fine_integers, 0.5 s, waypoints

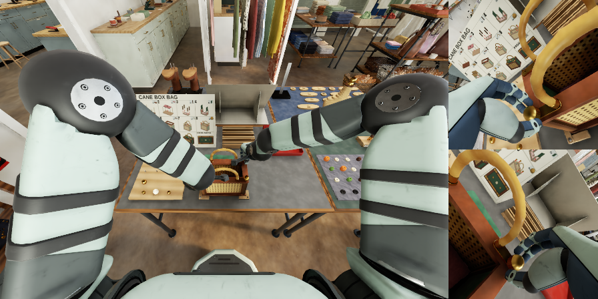R 514 -89 148, -1 -1 -100, 99 14 -1, 21, tips 12 23 104, 20 58 105, 4 55 105, -9 34 50. L 424 95 148, 0 0 -100, -95 -31 0, 20, tips 14 -24 104, 20 -56 105, 5 -56 105, -8 -34 51. Base. Head 0 50. Camera 132 1 680, 64 0 -77, 0 -100 0
51444,-8917,14778,-20570,-23679,218,2106,1228,2289,10416,2049,5788,10481,439,5521,10469,-855,3415,5028,42389,9469,14782,25355,-18478,-38,1981,1442,-2361,10398,2001,-5583,10480,463,-5621,10530,-808,-3392,5062,0,0,0,-9,8789

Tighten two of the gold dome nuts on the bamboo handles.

51444,-9088,14751,-13707,-28172,59,182,1341,3351,10217,1900,5319,10434,522,5135,10383,-855,3404,5283,42406,9240,14814,29401,-11188,-22,0,1476,-4339,9796,1883,-4658,10286,447,-4648,10198,-804,-3467,5208,-48,-17,-2,14,8788
